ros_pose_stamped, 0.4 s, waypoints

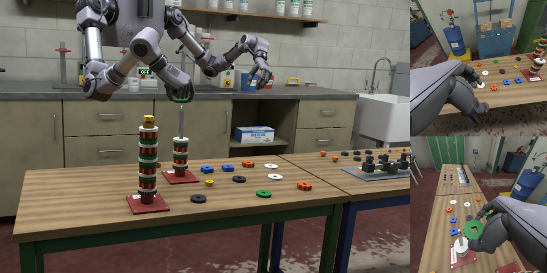R 515 -210 304, -24 39 -89, 90 44 -5, 29, tips 16 15 124, 23 76 125, 5 43 65, -12 42 57, -27 39 52. L 482 317 322, -18 -42 -89, -95 31 5, 45, tips 15 -17 124, 23 -77 125, 5 -77 125, -11 -40 66, -27 -38 59. Base. Camera 1377 -1170 493, -60 77 -24, 78 62 6
right_pose: {position: {x: 0.5154, y: -0.2096, z: 0.3037}, orientation: {x: -0.521, y: -0.821, z: -0.103, w: 0.209}}
right_gripper: {position: 0.0293}
right_thumb: {thumb_x: 0.0156, thumb_y: 0.0155, thumb_z: 0.1242}
right_index: {index_x: 0.0231, index_y: 0.0761, index_z: 0.1253}
right_middle: {middle_x: 0.0050, middle_y: 0.0435, middle_z: 0.0646}
right_ring: {ring_x: -0.0116, ring_y: 0.0415, ring_z: 0.0574}
right_little: {little_x: -0.0274, little_y: 0.0387, little_z: 0.0524}
left_pose: {position: {x: 0.4822, y: 0.3167, z: 0.3221}, orientation: {x: 0.576, y: -0.783, z: 0.117, w: 0.204}}
left_gripper: {position: 0.0448}
left_thumb: {thumb_x: 0.0147, thumb_y: -0.0167, thumb_z: 0.1242}
left_index: {index_x: 0.0232, index_y: -0.0765, index_z: 0.1249}
left_middle: {middle_x: 0.0050, middle_y: -0.0766, middle_z: 0.1249}
left_ring: {ring_x: -0.0113, ring_y: -0.0402, ring_z: 0.0657}
left_little: {little_x: -0.0271, little_y: -0.0377, little_z: 0.0593}
base: {forward: 0.0000, left: 0.0000, turn_left: 0.000}

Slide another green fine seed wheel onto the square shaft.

right_pose: {position: {x: 0.4983, y: -0.1858, z: 0.3016}, orientation: {x: -0.528, y: -0.817, z: -0.105, w: 0.207}}
right_gripper: {position: 0.0145}
right_thumb: {thumb_x: 0.0169, thumb_y: 0.0231, thumb_z: 0.1233}
right_index: {index_x: 0.0222, index_y: 0.0689, index_z: 0.1242}
right_middle: {middle_x: 0.0050, middle_y: 0.0435, middle_z: 0.0654}
right_ring: {ring_x: -0.0115, ring_y: 0.0416, ring_z: 0.0573}
right_little: {little_x: -0.0271, little_y: 0.0387, little_z: 0.0529}
left_pose: {position: {x: 0.4823, y: 0.3168, z: 0.3222}, orientation: {x: 0.576, y: -0.783, z: 0.117, w: 0.204}}
left_thumb: {thumb_x: 0.0148, thumb_y: -0.0166, thumb_z: 0.1242}
left_ring: {ring_x: -0.0115, ring_y: -0.0402, ring_z: 0.0658}
left_little: {little_x: -0.0274, little_y: -0.0380, little_z: 0.0592}
base: {forward: 0.0002, left: -0.0001, turn_left: 0.000}
